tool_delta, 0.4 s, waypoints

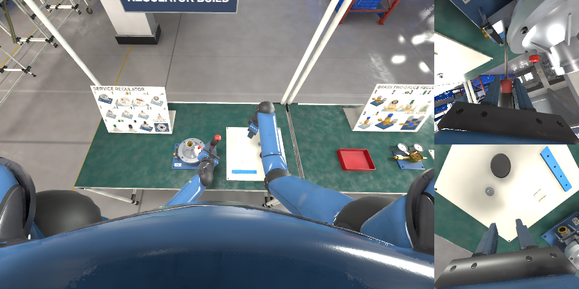R 197 799 474, -6 100 7, -61 2 -80, 40. L -33 792 387, 10 47 88, -78 -51 36, 28. Base. Camera 942, 0 89 45, 100 0 0

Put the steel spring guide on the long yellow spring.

R564456561497510501500 L500502500499500501472 B500500500
